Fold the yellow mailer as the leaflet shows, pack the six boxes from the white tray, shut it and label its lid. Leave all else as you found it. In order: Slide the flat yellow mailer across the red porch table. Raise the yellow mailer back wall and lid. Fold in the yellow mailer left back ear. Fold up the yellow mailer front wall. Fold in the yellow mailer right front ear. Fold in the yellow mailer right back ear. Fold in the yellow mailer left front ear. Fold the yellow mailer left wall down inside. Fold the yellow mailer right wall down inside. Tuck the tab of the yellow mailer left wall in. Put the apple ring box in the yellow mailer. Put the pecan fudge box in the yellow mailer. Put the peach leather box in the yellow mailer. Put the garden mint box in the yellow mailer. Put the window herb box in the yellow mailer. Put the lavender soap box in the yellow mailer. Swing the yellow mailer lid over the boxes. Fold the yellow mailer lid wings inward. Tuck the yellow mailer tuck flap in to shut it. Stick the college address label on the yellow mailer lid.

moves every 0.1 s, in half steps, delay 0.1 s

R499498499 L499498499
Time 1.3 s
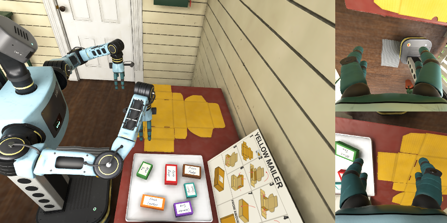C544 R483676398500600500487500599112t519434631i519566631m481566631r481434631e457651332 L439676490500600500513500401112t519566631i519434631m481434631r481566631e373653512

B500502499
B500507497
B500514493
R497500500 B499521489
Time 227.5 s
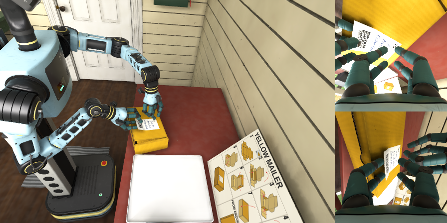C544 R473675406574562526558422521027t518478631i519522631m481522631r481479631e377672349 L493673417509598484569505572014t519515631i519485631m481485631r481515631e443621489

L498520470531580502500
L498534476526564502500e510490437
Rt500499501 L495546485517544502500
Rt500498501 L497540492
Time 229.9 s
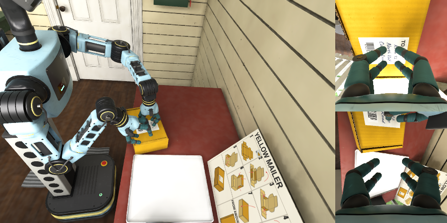C544 R484662375553583518579445527047t518468631i519531631m481531631r481469631e403674350 L487680410504600501596496529017t519516631i519483631m481483632r481516631e446619475

R524474434491504521500t500498500i500502500m500502500r500498500e592436342 L446498485
R522472424491504521500t500489500i500512500m500512500r500488500e575418342 L453508486
R519466413492504523500t500498500i500503500m500503500r500498500e557408361 L460518490
R510458405495504520500t500487500i500513500m500513500r500487500e534410380 L472528495
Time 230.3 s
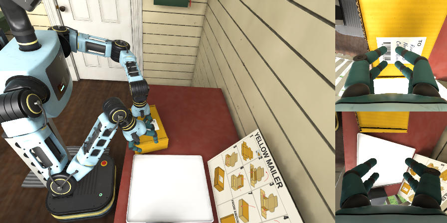C544 R488658362541590512586457528063t518460631i519539631m481539631r481461631e420664327 L478680408504600501596496529016t519516631i519484632m481484632r481516631e446620477

R499454402496502516500t500479500i500521500m500521500r500479500e510418396 L484530499
R492464427497500511500t500476500i500525500m500525500r500475500e497440428 L496526502
R492478459e496466460 L504518504
Ri500509499 L517518508i500499500m500499500
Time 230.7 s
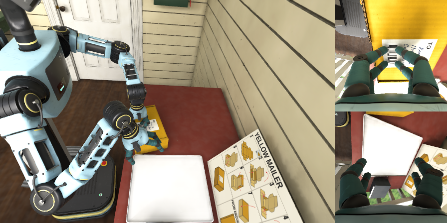C544 R488651347533594510590465527107t518438631i519561632m481561632r481439632e423650308 L476684407504600501596496529015t519516631i519485631m481485631r481516631e445622477

Rt500498500 L530516512
L539516515i500499500m500499500
L546514516
L544514517i500503500m500502500
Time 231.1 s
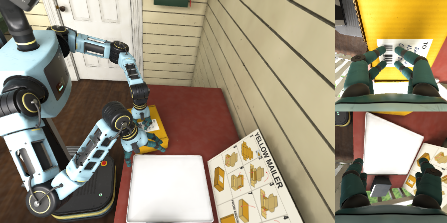C544 R487651346533594510590466528112t518434631i519566631m481566631r481434631e423648307 L478684408502600501596498528017t519515631i519481631m481482631r481515631e445622476

R503500503 L544514517t500502501i500504500m500503500
L534514516t500503501i500505500m500504500r500502501
hold
L512514508i500506500m500505500
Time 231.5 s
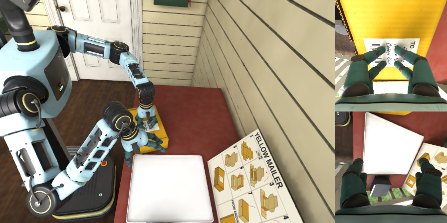C544 R487651346533594509590466528112t518434631i519566631m481567631r481434631e423648307 L485684410502600501596498528018t519514631i519481631m481482631r481515631e446622475

Lt500503501i500507500r500503501
Lt500503501
Li500509499
Li500510499m500499500
Li500511499
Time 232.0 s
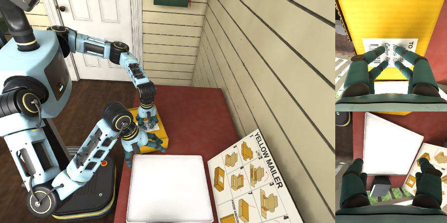C544 R487651346533594509590466528112t518434631i519566631m481567631r481434631e423648307 L486684410502600501596498529020t519516631i519480632m481486631r481516631e446622474

R502500504 Lm500498500
Li500512498
Lr500502501
Li500513497
hold
Li500514497
L504504507i500513497m500499500r500503501
L500470508
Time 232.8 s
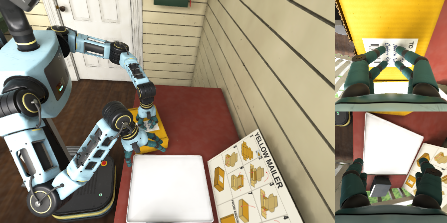C544 R487651346533594509590466528112t518434631i519566631m481567631r481434631e423648307 L486683410502600501596498529020t519517631i519481632m481484631r481516631e446622474

L491436519t499509499i500504497m500492500r500510500e502466532
R497498503 L471420542t500508499i500489500m500492500
L454428569t500504499i500486501m500494500r500505499
L446446589t500509500i500480502m500488500r500509499
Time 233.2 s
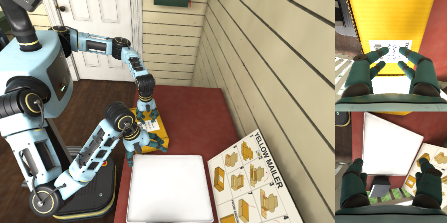C544 R488651346532594510590466528112t518434631i519566631m481567631r481434631e423648307 L484674414504600501596496529024t518525631i519485630m481478631r481525632e446618480

L448456599t500506500i500487501m500492500r500506499
L448460602t500515500i500481500m500484500r500515500
L446460603t500506500i500492500m500493500r500506500
L445460602t500515500i500484500m500484500r500515500
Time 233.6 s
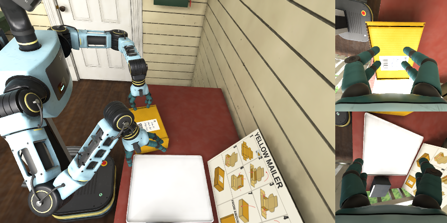C544 R488651346532594510590466528112t518434631i519566631m481567631r481434631e423648307 L475666431504600500596496529053t518535631i519466631m481466631r481535631e441615497

L445462602t500506500i500493500m500493500r500506500e442480588
L445462602t500516500i500483500m500483500r500517500e433474588
L446462603t500506500i500493500m500493500r500507500
L448462602t500516500i500483500m500484500r500517500
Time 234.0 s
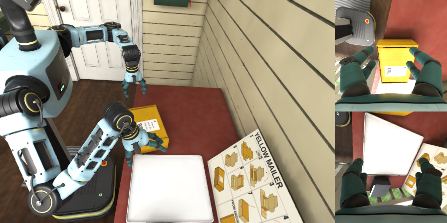C544 R488651346532594510590466528112t518434631i519566631m481567631r481434631e423648307 L466660448505600500596495529080t518549631i519453632m481452632r481547632e431611514

L452464592t500515500i500483500m500483500r500517500
L466476559m500486499
L481488529t500506499m500492499
L495496509r500502499
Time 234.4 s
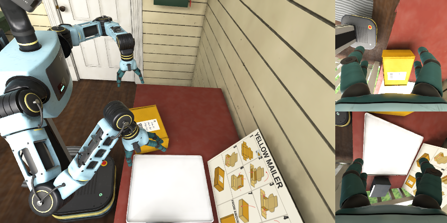C544 R488651347532594509590466528112t518434631i519566631m481567631r481434631e423649307 L459655461504600500596496529112t518564631i519436632m481437632r481564632e418609526

hold
hold
hold
hold
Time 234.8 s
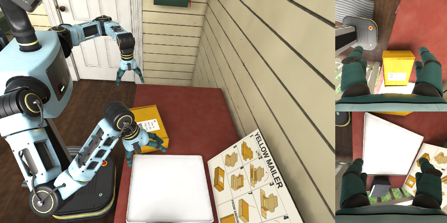C544 R488651347532594509590466528112t518434631i519566631m481567631r481434631e423649307 L459654462503600501596496529112t518566631i519434631m481434631r481566631e417608527

hold
L499500501
hold
hold
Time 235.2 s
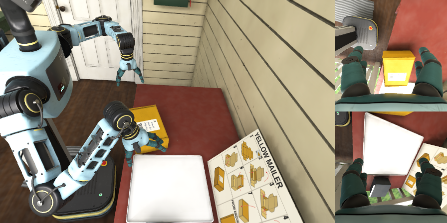C544 R488651347532594509590466528112t518434631i519566631m481567631r481434631e423649307 L459654463503600501596496529112t518566631i519434631m481434631r481566631e417608527

hold
hold
hold
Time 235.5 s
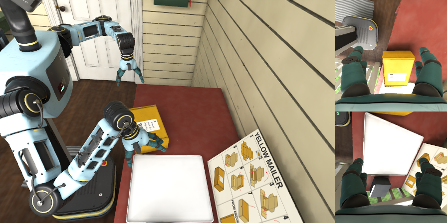C544 R488651347532594509590466528112t518434631i519566631m481567631r481434631e423649307 L459654463503600501596496529112t518566631i519434632m481434631r481566631e417608527

L497500500
done
